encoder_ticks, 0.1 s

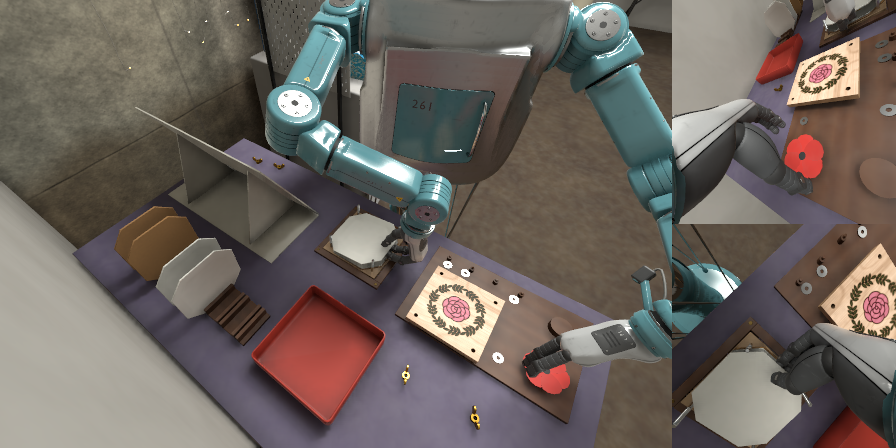R joints 89 9 -108 93 82 -80 16, 375 -63 33, -25 -68 -69, 25 64 -72, 0, tips 16 38 124, 22 54 126, 4 53 126. L joints 55 37 -37 69 81 -76 -55, 571 259 63, 0 0 -100, -38 92 0, 89, tips 15 5 124, 21 -99 125, 4 -99 125. Torso joints 300. Base. Camera 830 -54 656, -61 -18 -77, -25 97 -3
3061,2156,820,3101,2985,1134,2233,0,16,38,124,22,54,126,4,53,126,2679,2467,1624,2835,2968,1188,1419,89,15,5,124,21,-99,125,4,-99,125,300,0,0,2048

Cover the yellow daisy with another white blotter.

3061,2159,820,3106,2983,1136,2235,3,16,37,124,21,55,126,4,55,126,2679,2467,1624,2835,2968,1188,1419,89,15,6,124,21,-98,125,4,-99,125,300,0,0,2048
